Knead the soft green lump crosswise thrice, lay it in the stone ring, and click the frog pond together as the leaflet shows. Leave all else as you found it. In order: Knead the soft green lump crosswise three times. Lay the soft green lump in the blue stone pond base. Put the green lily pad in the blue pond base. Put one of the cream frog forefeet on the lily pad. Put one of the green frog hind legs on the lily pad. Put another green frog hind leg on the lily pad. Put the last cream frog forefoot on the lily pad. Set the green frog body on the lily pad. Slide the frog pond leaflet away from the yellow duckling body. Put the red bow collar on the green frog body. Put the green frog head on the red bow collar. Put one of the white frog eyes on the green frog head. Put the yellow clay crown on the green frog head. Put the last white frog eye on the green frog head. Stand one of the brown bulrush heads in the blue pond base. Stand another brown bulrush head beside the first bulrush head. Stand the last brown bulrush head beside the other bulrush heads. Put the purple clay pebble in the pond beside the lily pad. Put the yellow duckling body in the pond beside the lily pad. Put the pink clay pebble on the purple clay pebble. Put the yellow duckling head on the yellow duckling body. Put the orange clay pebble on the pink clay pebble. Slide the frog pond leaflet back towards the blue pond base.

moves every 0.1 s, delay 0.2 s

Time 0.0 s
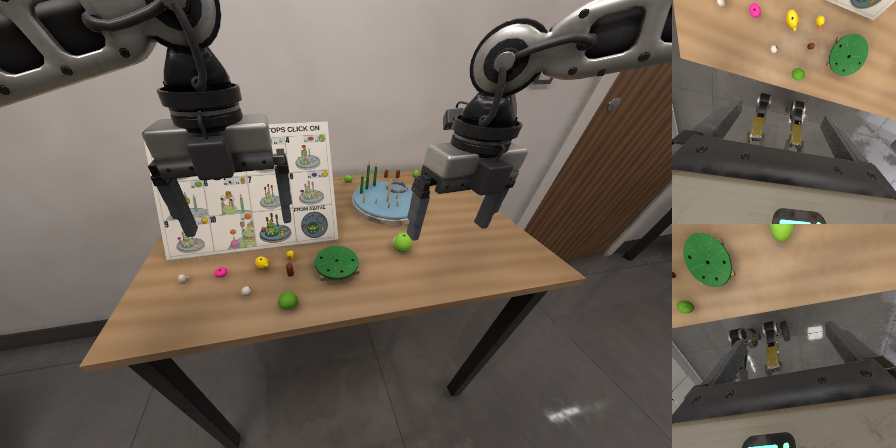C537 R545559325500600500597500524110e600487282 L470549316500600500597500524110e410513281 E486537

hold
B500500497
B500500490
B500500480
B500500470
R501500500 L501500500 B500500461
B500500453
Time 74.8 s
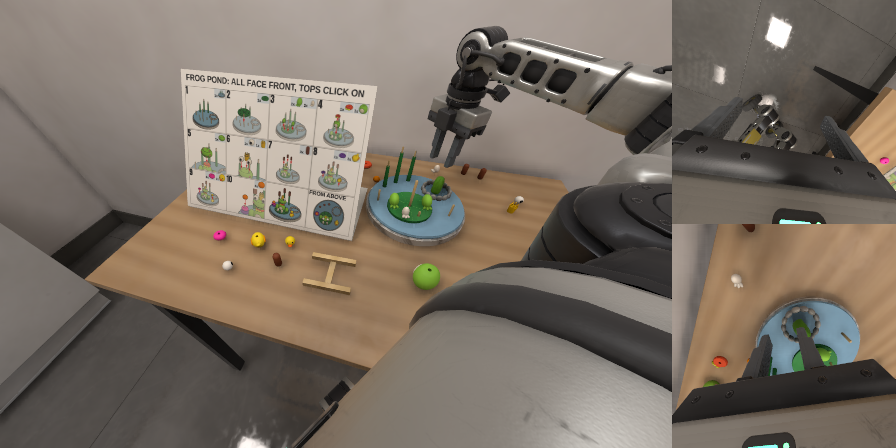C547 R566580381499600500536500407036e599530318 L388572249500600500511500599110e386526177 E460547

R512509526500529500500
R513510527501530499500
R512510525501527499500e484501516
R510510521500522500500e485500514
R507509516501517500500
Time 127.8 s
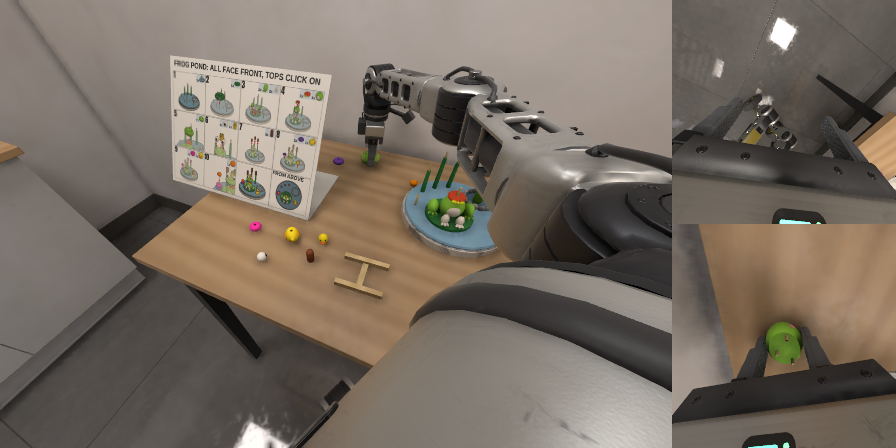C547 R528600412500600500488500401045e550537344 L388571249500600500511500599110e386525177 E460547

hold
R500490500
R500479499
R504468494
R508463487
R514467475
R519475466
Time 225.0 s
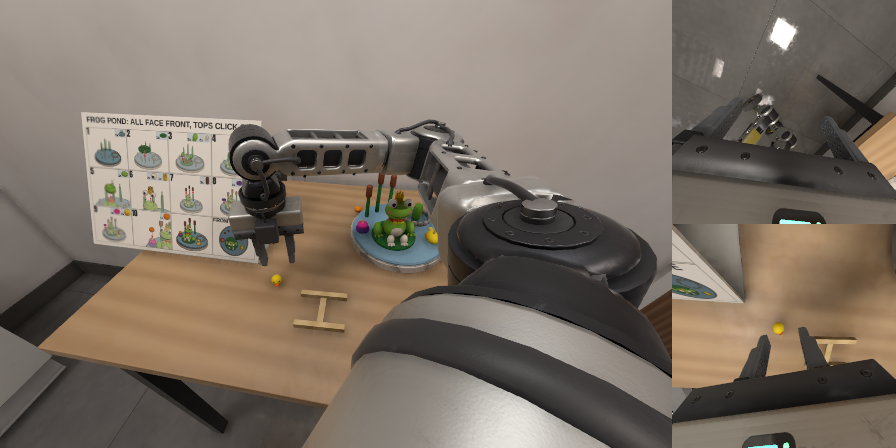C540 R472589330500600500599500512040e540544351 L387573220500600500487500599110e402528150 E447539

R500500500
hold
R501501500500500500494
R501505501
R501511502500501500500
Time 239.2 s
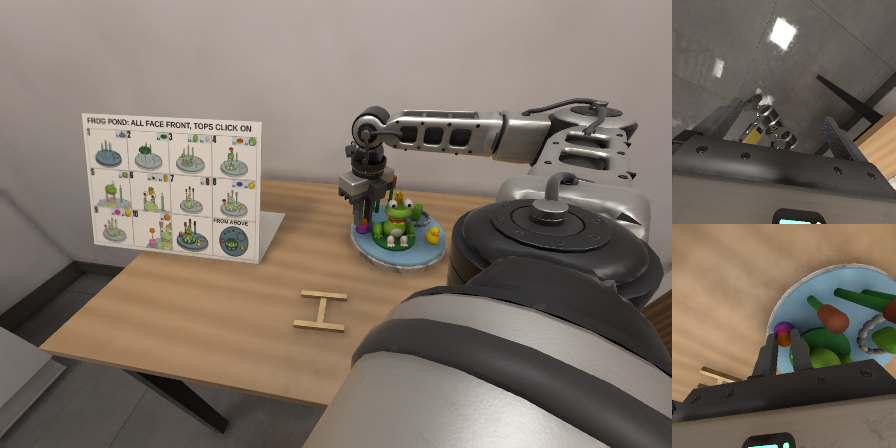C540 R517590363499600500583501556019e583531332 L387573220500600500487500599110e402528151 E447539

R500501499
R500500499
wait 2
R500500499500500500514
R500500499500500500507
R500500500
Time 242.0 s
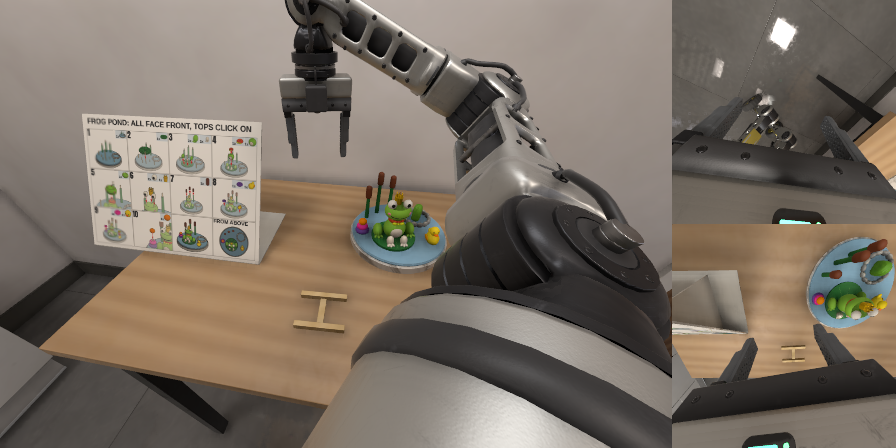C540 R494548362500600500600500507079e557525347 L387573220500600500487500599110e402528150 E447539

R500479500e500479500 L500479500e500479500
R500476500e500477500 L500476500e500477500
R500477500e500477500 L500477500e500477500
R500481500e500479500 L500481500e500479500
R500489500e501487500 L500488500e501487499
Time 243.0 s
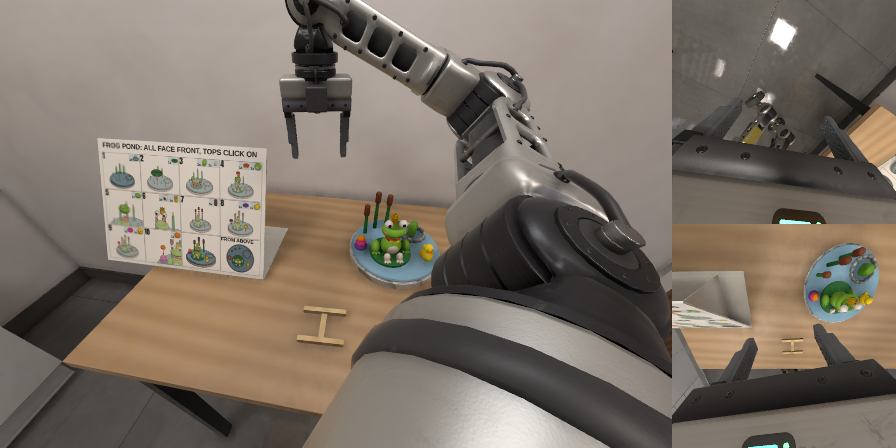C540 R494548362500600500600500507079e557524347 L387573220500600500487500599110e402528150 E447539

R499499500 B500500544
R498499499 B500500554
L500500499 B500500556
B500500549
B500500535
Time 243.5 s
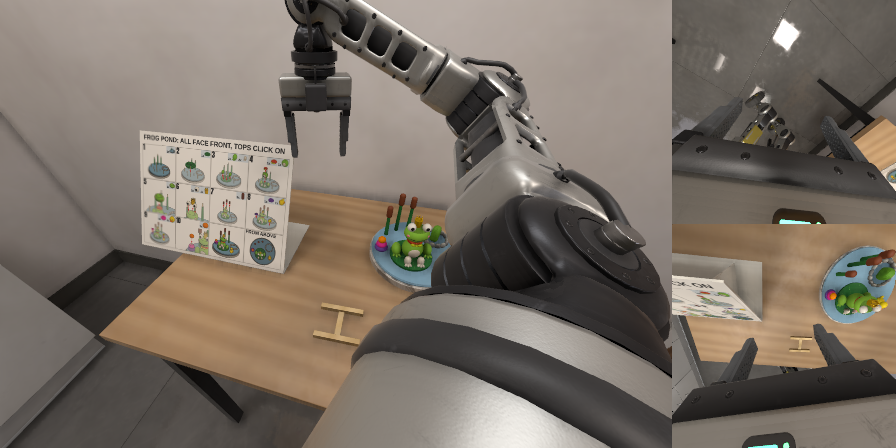C540 R494548362500600500600500507079e554524348 L387573220500600500487500599110e404528148 E447539

B500500516
R502501501 L500500502
hold
R500500500 L500500500
hold
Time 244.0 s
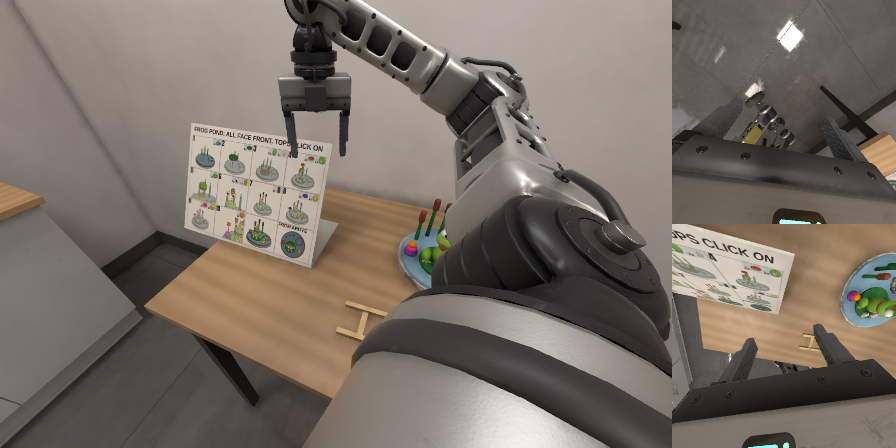C540 R494548362500600500600500507079e557524347 L387573221500600500487500599110e402528151 E447539

hold
hold
R498493502500503501500
R494486505499508503500e496492500
R489487509498514505500e495490500
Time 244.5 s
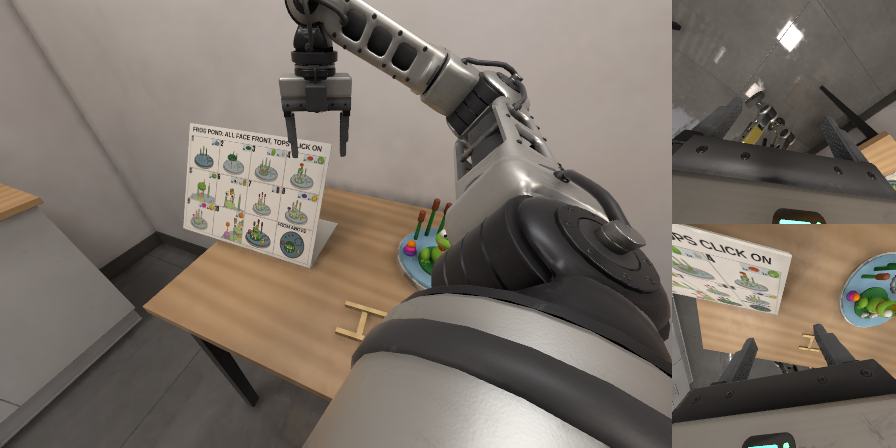C540 R494548362500600500600500506079e556524347 L387573220500600500487500599110e402528150 E447539

R484492513498520507500e494495501
R480496516497525509500
R478498518495528510500
R478498518494529511500
R478498518493529510500
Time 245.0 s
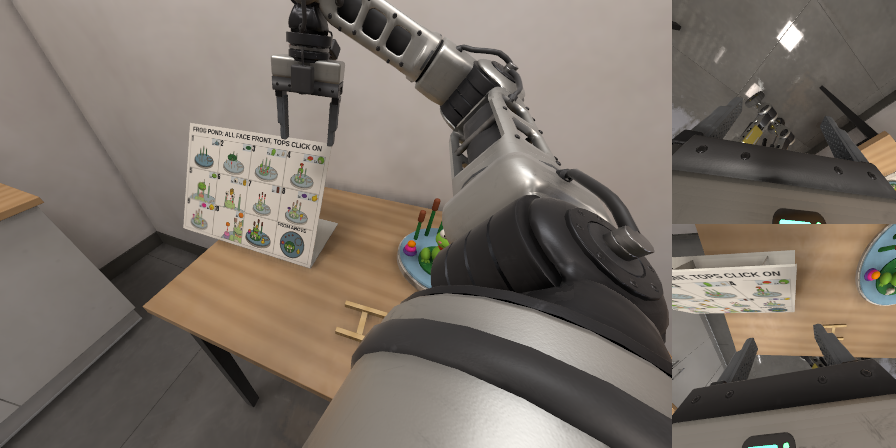C540 R486542369487599497595512471079e552521348 L387573220500600500487500599110e402528150 E447539

R478498519491529510500
R478498519490528510500
R478499518489528510500
R478498518488527510500
R478498519487527509500
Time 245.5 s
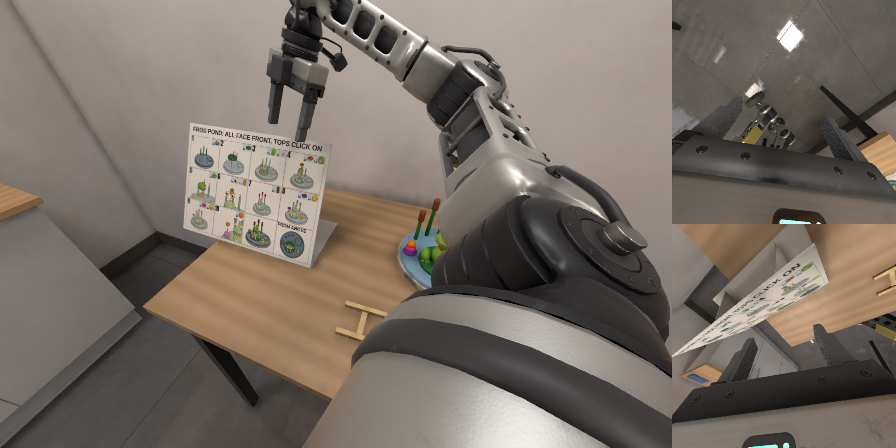C540 R474541379466594494562517424079e547521349 L387573220500600500487500599110e402528150 E447539

R477498519486526509500
R477498518484525509500
R478497519483525509500e486498501
R478497519483525508500
R479498518482524508500
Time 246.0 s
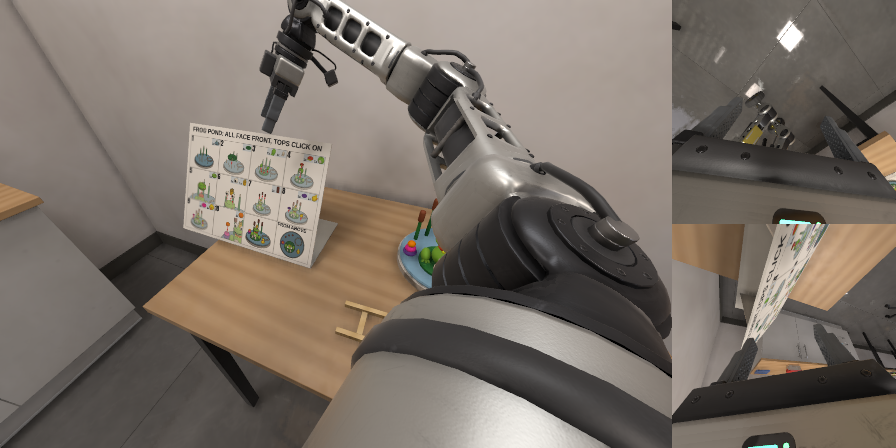C540 R461540389447584490515498401079e540521350 L387573220500600500487500599110e402528150 E447539

R479499518480523508500
R479500519480522508500
R481504516483518507500
R486509512486513505500
R492513508491508503500
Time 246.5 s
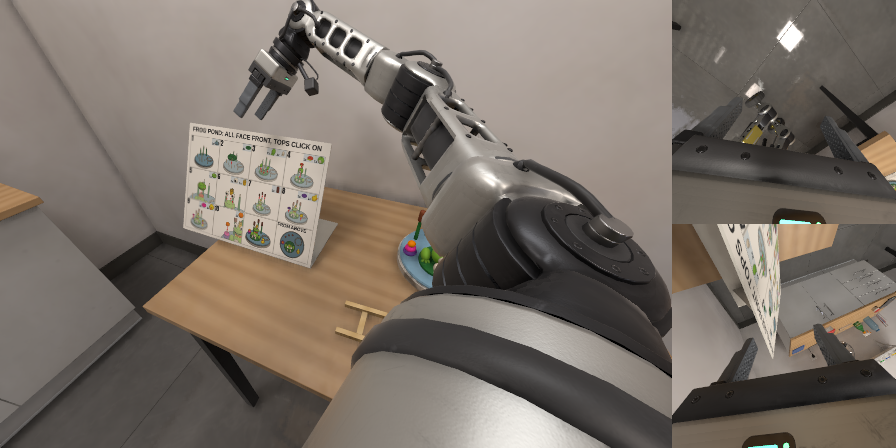C540 R450540399431571489476462411079e529522351 L387573220500600500487500599110e402528150 E447539

R496514504496504502500
R499509502499502501500
R500503500
hold
hold
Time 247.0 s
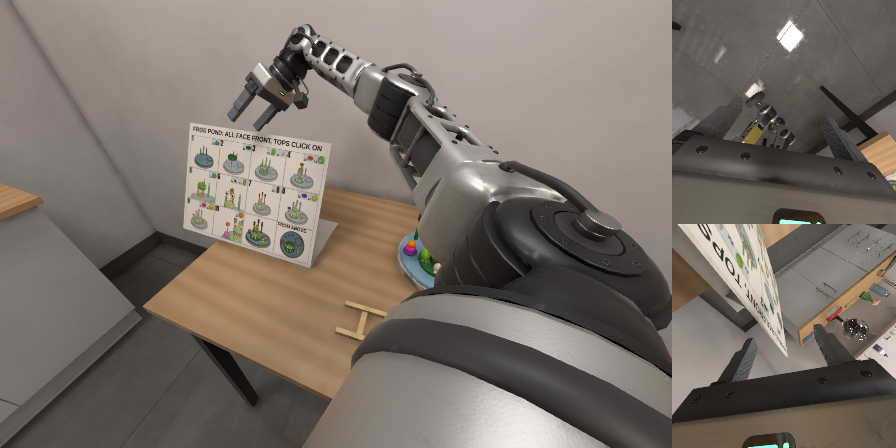C540 R446545402426566488468450419079e527525351 L387573220500600500487500599110e402528150 E447539

R500505500
R500510500
R499514501
R499517500500500500471
R499517500
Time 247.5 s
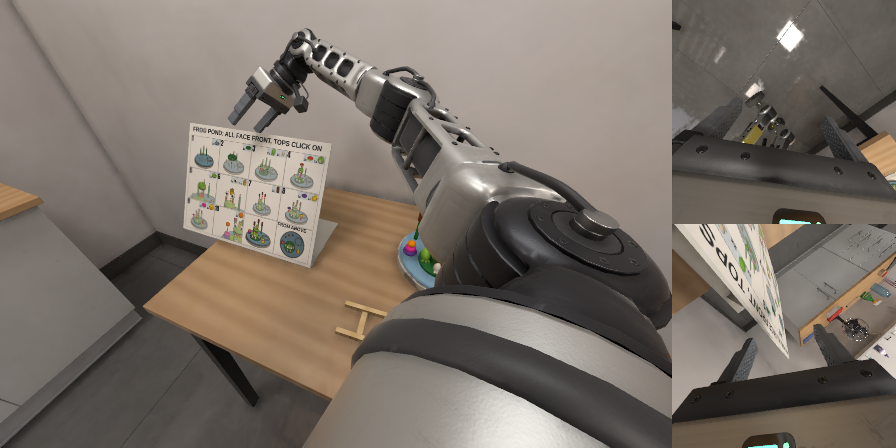C540 R446548402426566488468451419079e528527351 L387573220500600500487500599110e402528150 E447539

R500515500500501500460
R500511500500500500479
R500507500500500499500
R500503500
R500501500
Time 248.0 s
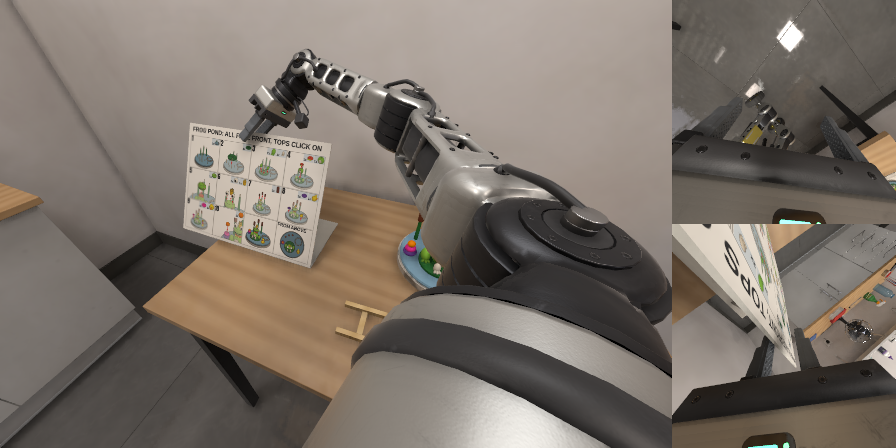C540 R446556402426567489468451419030e529530352 L387573220500600500487500599110e402528150 E447539

hold
R500500500500500500494
hold
R500500500500500500476
hold
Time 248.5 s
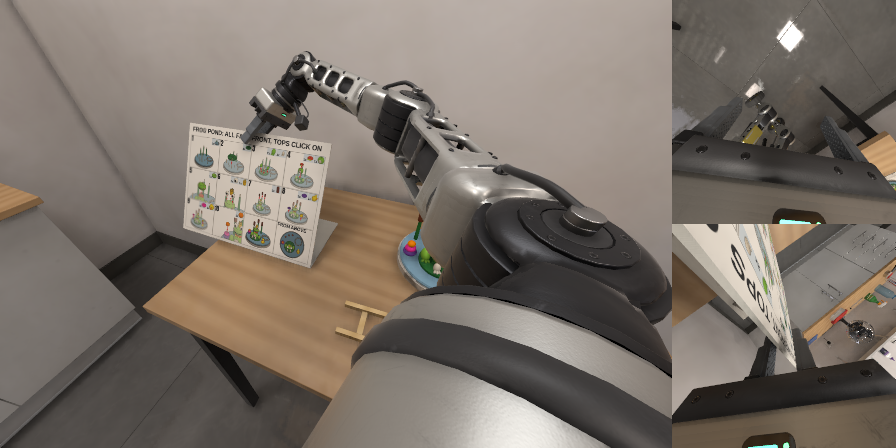C540 R446556402427567489467451419024e529530352 L387573220500600500487500599110e402528150 E447539

hold
hold
hold
hold
R502495499
R506491498
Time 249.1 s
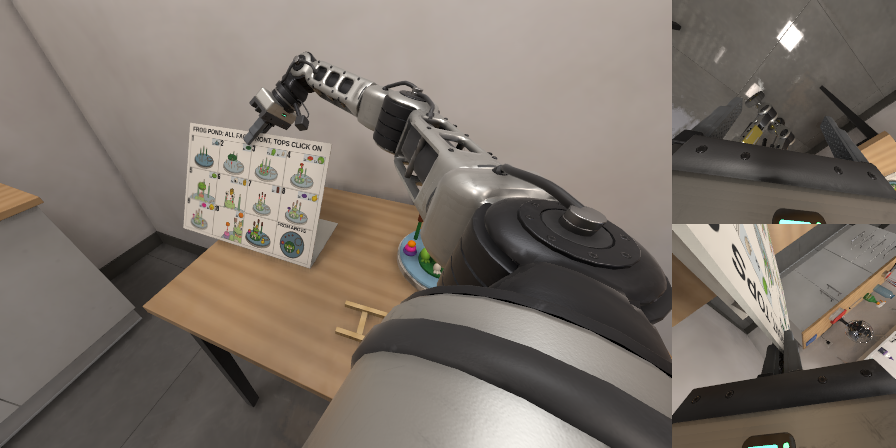C540 R446556402426567488468450419003e529530352 L387573220500600500487500599110e402528150 E447539

R515490494
R525494490
R534497488
R539498485
R542498484
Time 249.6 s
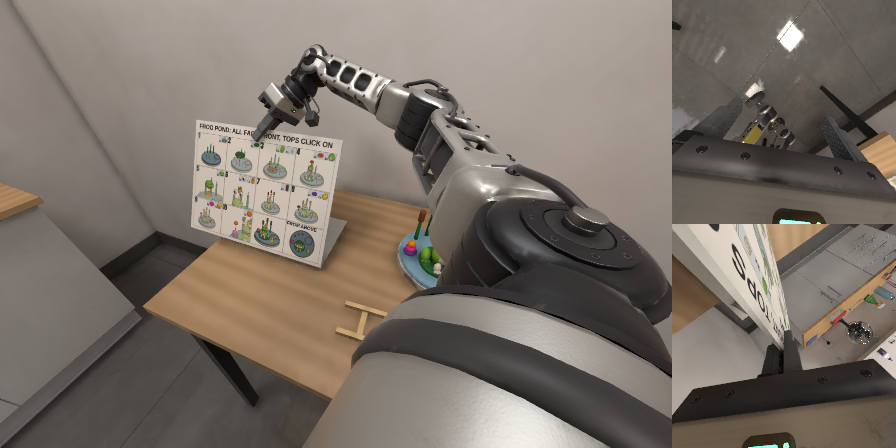C540 R456554398427567489467452419003e543530351 L387573220500600500487500599110e402528150 E447539

R542498484
R541499484
R539499484
R533499487
R526499490
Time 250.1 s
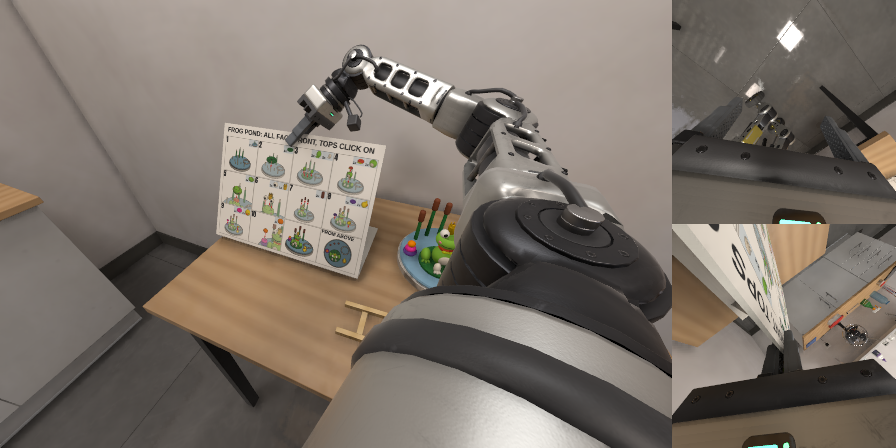C540 R479553390427567489467451419003e566532344 L387573220500600500487500599110e402528150 E447539

R518499493
R512499495
R506500497
hold
R500499500
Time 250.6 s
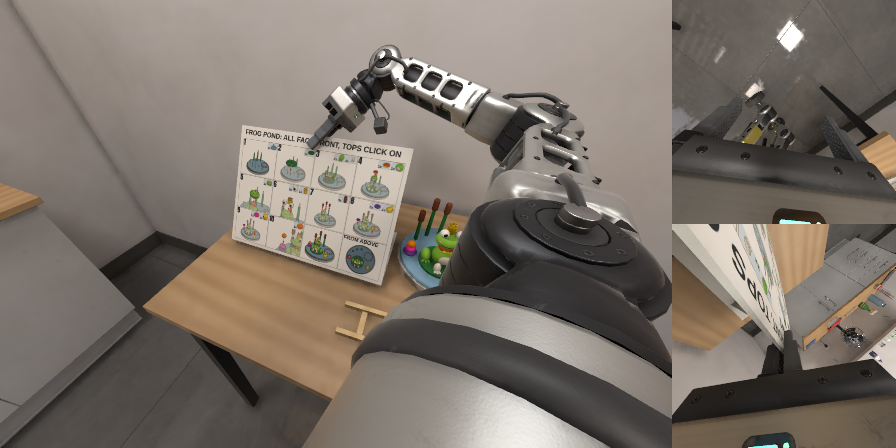C540 R488553386427567489467451419003e574532339 L387573220500600500487500599110e402528150 E447539

hold
R500499500
R500502500499500501500
R500505499
R501506499
R501504499
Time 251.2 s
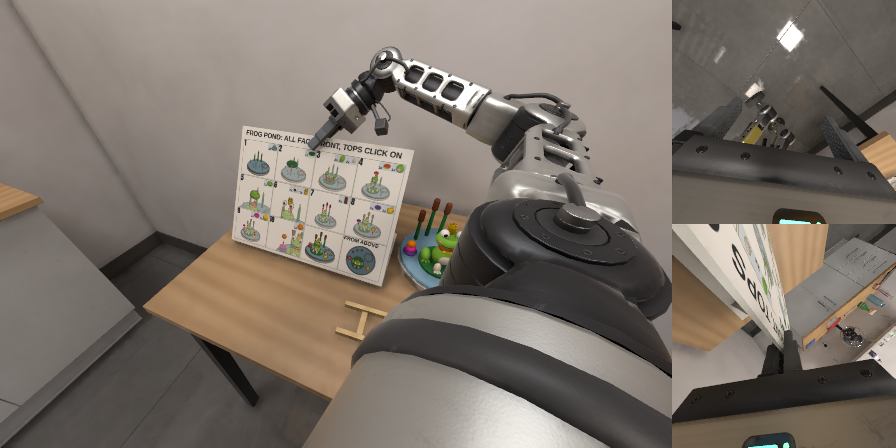C540 R488555386426567489468451419003e574532339 L387573220500600500487500599110e402528150 E447539

R500502500
R500501500
R500501500
hold
hold
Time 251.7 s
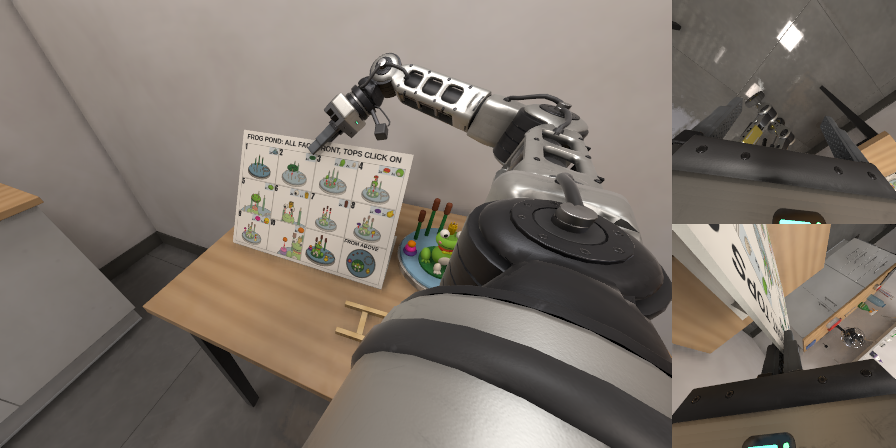C540 R488556386426567489468451419003e575532339 L387573220500600500487500599110e402528150 E447539

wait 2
R500500499500500501540
R500500499500500501540
R500500500500500500540
R500501501500500500540
R500500500500500500536
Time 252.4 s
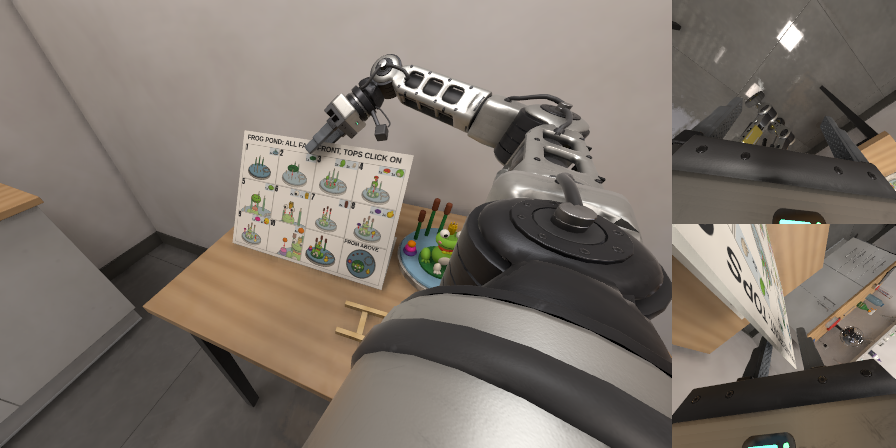C540 R488556386426566488468450419044e575533339 L387573220500600500487500599110e402528150 E447539

R500500500
R500496500
R500491500
R500485500
R500480500
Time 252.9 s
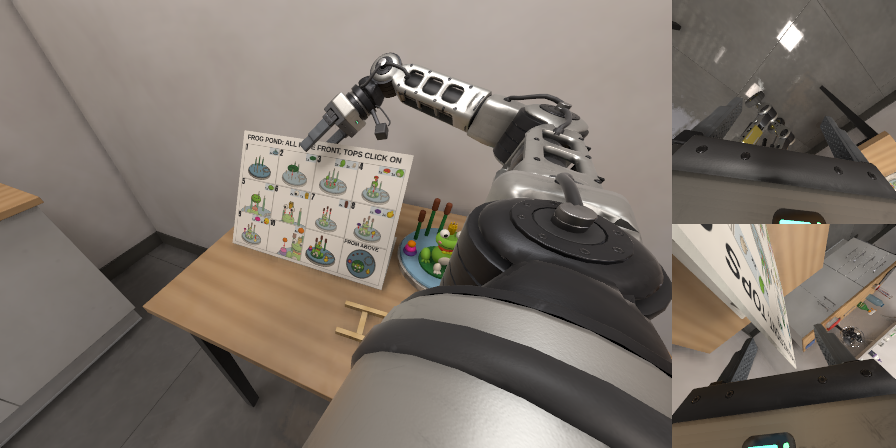C540 R488554386426566488468450419080e575532339 L387573220500600500487500599110e402528150 E447539

R500479500
R500483500
R500489500
R500495500
hold
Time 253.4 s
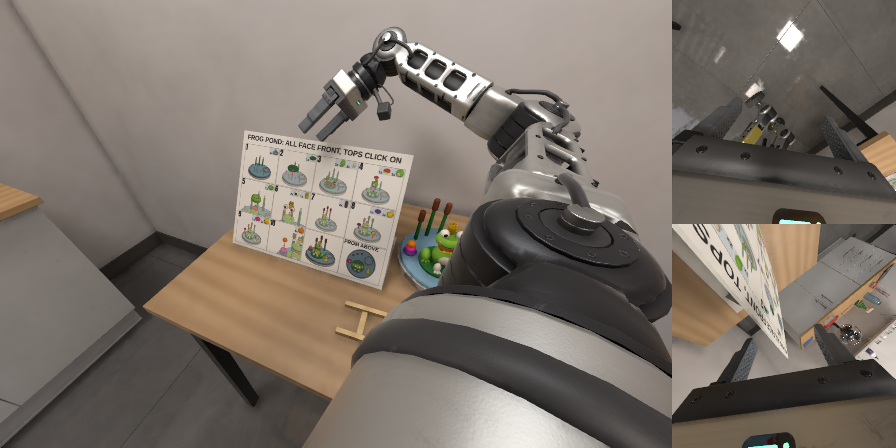C540 R488545386426566488468450419080e573532340 L387573220500600500487500599110e402528150 E447539

hold
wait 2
R500499500500500500510
R500490498501500499500
R501481494501500497500
R502479482502499493500
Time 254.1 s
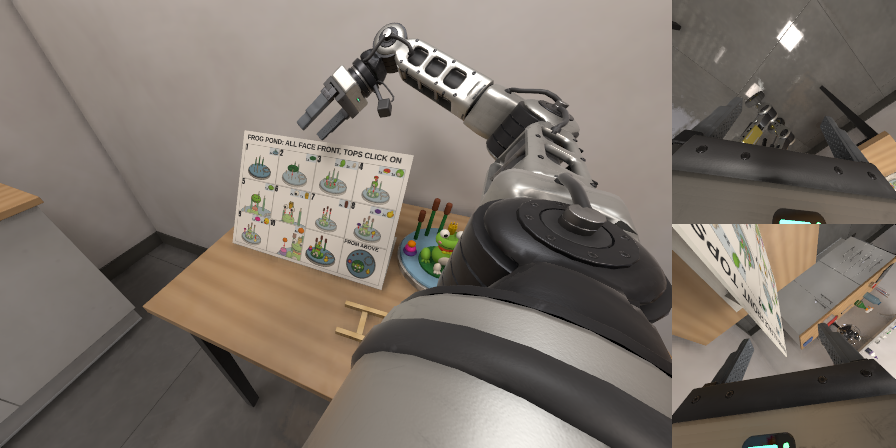C540 R488543386427567489468451419090e572532341 L387573220500600500487500599110e402528150 E447539

R504484470504497488500
R507496460506496483500
R509509454507496480500
R509522454506496480500
R508532456505495481500
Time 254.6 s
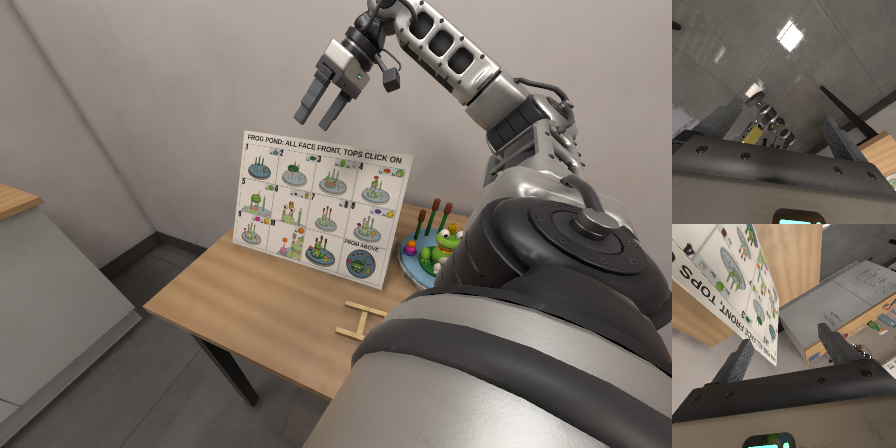C540 R491539369446584492461467414090e573530340 L387573220500600500487500599110e402528150 E447539

R508537458504495482500
R508537458504495482500
R509537458503495482500
R508537460503495482500
R507533466502495485500
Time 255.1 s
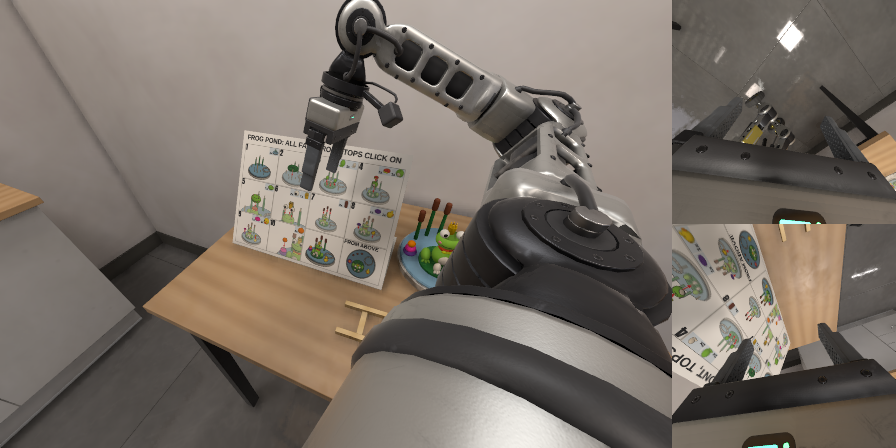C540 R495558345478598498461489408090e574531340 L387573220500600500487500599110e402528150 E447539

R505527473501496488500
R504520480501498491500e490499504
R503514486501499494500e493498503
R501506493e497499501
R500502498e499500500
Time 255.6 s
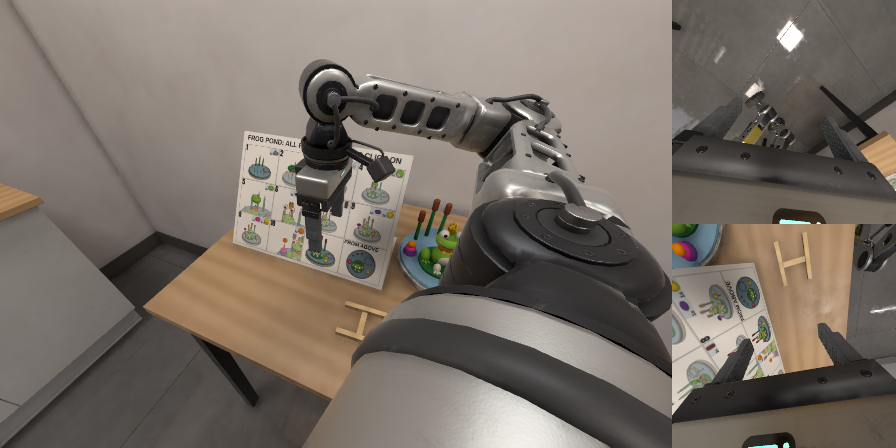C540 R498572331499600501466500406090e568532343 L387574220500600500487500599110e402529150 E447539

hold
hold
hold
hold
hold
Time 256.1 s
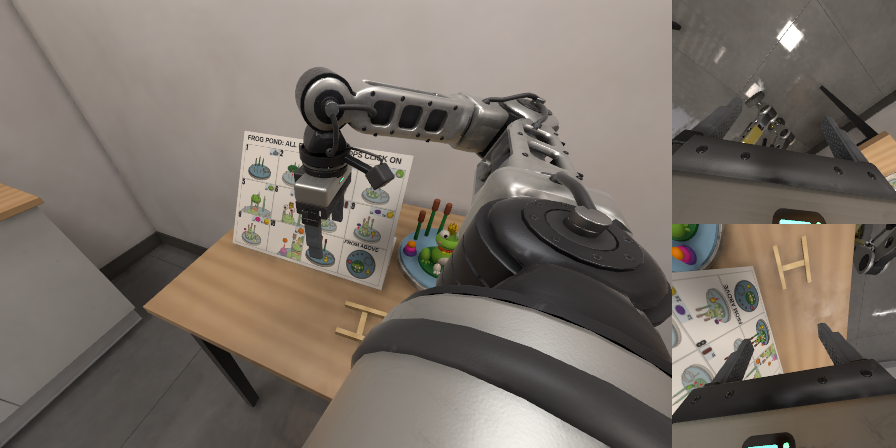C540 R498572331500600500466500406090e568531343 L387573220500600500487500599110e402528150 E447539

hold
hold
hold
hold
hold
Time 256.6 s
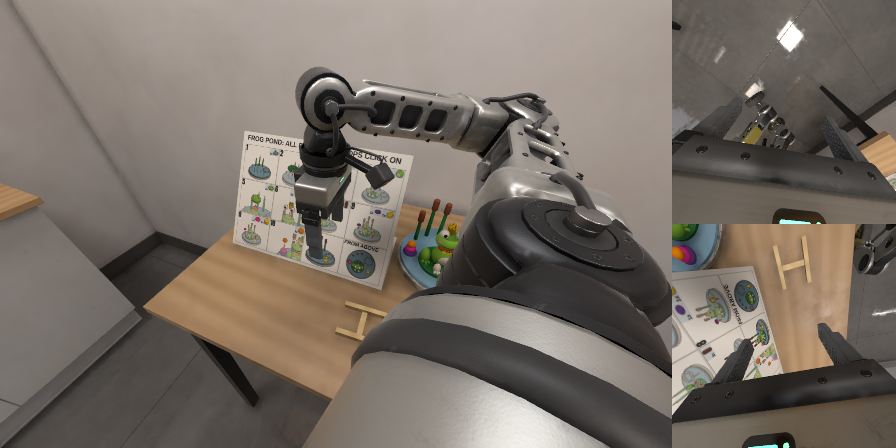C540 R498572331500600500466500406090e568531343 L387573220500600500487500599110e402528150 E447539

done
